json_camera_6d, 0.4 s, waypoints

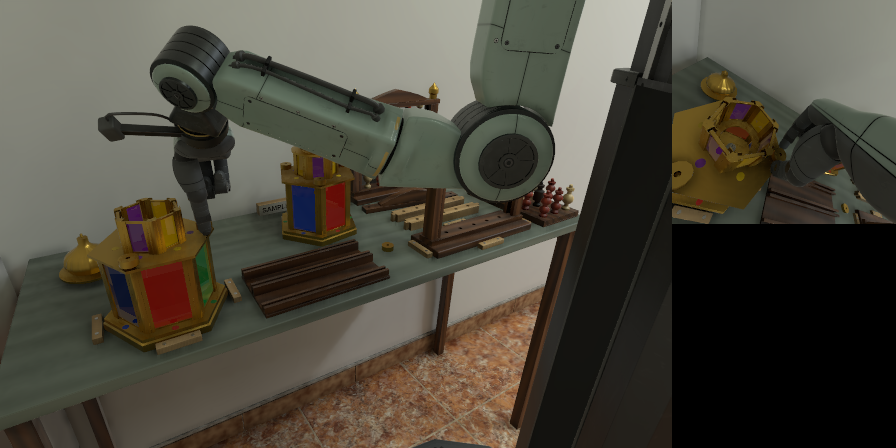R -209 -11 645, 1 89 45, -32 -42 85, 13, tips 20 34 149, 21 78 150, 9 54 83, -13 49 74. Base. Camera 423, -1 -90 -43
{"arm": {"position": [-0.209, -0.011, 0.645], "rotation": [-0.948, 0.154, -0.280, -0.319, -0.424, 0.848], "gripper": 0.013, "thumb": [0.020, 0.034, 0.149], "index": [0.021, 0.078, 0.150], "middle": [0.009, 0.054, 0.083], "ring": [-0.013, 0.049, 0.074]}, "base": [0.000, 0.000, 0.000]}

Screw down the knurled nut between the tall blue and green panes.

{"arm": {"position": [-0.210, -0.011, 0.645], "rotation": [-0.948, 0.153, -0.278, -0.318, -0.424, 0.848], "gripper": 0.005, "thumb": [0.002, 0.041, 0.149], "index": [0.039, 0.072, 0.150], "middle": [0.008, 0.054, 0.082], "ring": [-0.013, 0.049, 0.075]}, "base": [0.000, 0.000, 0.000]}
